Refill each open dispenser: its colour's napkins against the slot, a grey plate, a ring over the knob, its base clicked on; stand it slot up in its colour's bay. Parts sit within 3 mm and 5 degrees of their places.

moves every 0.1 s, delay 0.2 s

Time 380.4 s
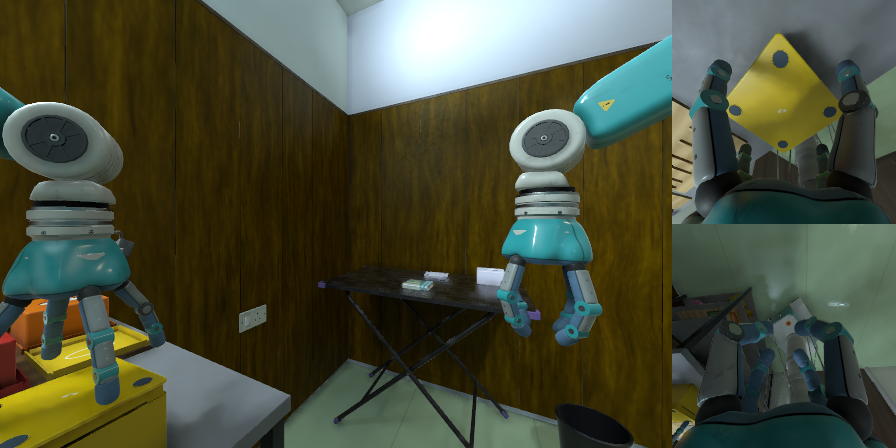C500 R561531326497600498514499401036t500475623i525500623m500525623r475500623e608447278 L436537313502600498549500587126t500573623i573500623m500427623r427500623e379460274 E500500

L499507500498500495500
L500510499
L501511499
L501509499
L500506499
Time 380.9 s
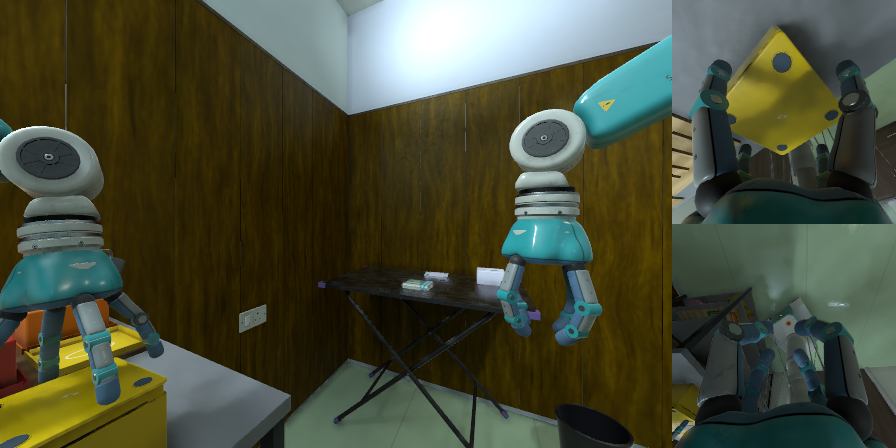C500 R561531326497600498514499401036t500475623i525500623m500525623r475500623e608447278 L436541313515599492548500588126t500573623i573500623m500427623r427500623e376464273 E500500

L499503499
Le502498501
hold
hold
Lt500491500i491500500m500509500r509500500
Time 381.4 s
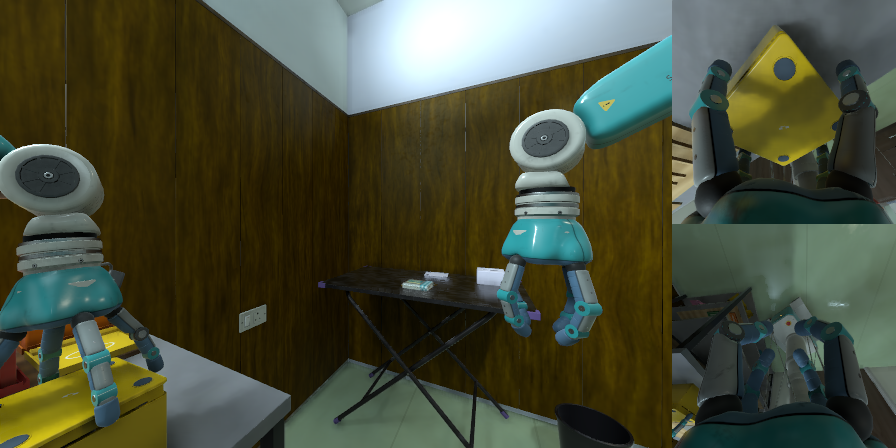C500 R562531326497600498514499401036t500475623i525500623m500525623r475500623e608447278 L436545313515599492548500588126t500573623i573500623m500427623r427500623e376465274 E500500

Lt500488500i488500500m500512500r512500500
Lt500489500i488500500m500512500r512500500
Lt500498501i497500502m500503502r503500502
Lt500493503i481500505m500518505r519500505
Lt500480503i461500503m500538503r539500503
